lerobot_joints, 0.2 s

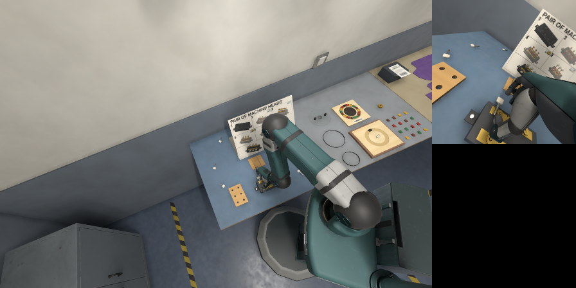R joints 39 80 125 -61 17, 343 -201 53, 12 13 -98, 60 -80 -3, 33, tips 15 14 109, 15 81 111, 6 44 74. Torso joints 969. Base. Camera 337 203 1205, 25 -43 -87, -95 -29 -13
{"j1.pos": 39.4, "j2.pos": 79.6, "j3.pos": 124.6, "j4.pos": -60.7, "j5.pos": 16.8, "grip.pos": 35, "thumb_x.pos": 15.5, "thumb_y.pos": 13.7, "thumb_z.pos": 109.2, "index_x.pos": 15.5, "index_y.pos": 80.6, "index_z.pos": 110.9, "middle_x.pos": 6.1, "middle_y.pos": 43.6, "middle_z.pos": 74.0, "t1.pos": 969.0, "forward.pos": 0.0, "left.pos": 0.0, "turn_left.pos": 0.0}

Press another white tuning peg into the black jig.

{"j1.pos": 45.5, "j2.pos": 76.7, "j3.pos": 128.0, "j4.pos": -60.1, "j5.pos": 15.0, "grip.pos": 50, "thumb_x.pos": 13.5, "thumb_y.pos": 2.7, "thumb_z.pos": 124.2, "index_x.pos": 14.6, "index_y.pos": 91.3, "index_z.pos": 125.0, "middle_x.pos": 6.1, "middle_y.pos": 43.5, "middle_z.pos": 73.4, "t1.pos": 968.9, "forward.pos": 0.1, "left.pos": 0.0, "turn_left.pos": 0.0}
